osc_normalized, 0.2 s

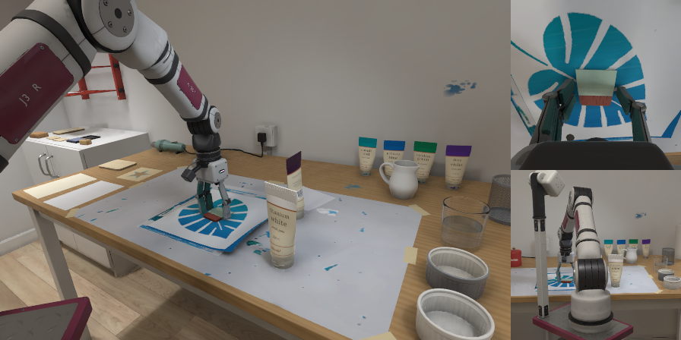R 671 491 21, 1 1 -100, 63 -78 0, 70. Camera 660 -252 387, 16 93 -33, 98 -19 -7

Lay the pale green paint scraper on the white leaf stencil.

[-0.003, 0.000, 0.046, 0.000, 0.000, 0.000, -0.17]
